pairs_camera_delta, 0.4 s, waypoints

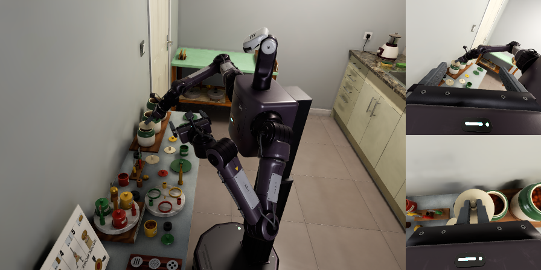R -319 -78 1669, -72 56 41, 5 -54 84, 13. L -61 -60 1093, -31 -45 84, 92 -36 15, 110. Base. Camera 1832, 7 -83 -55

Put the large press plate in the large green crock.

R: position x=+3 y=-81 z=+121 rotation rx=-0.9 ry=+13.6 rz=+8.9 grip=-5 | L: position x=+0 y=+0 z=+0 rotation rx=+0.0 ry=+0.0 rz=+0.0 | base forward=+0 left=+0 turn_left=+0.0
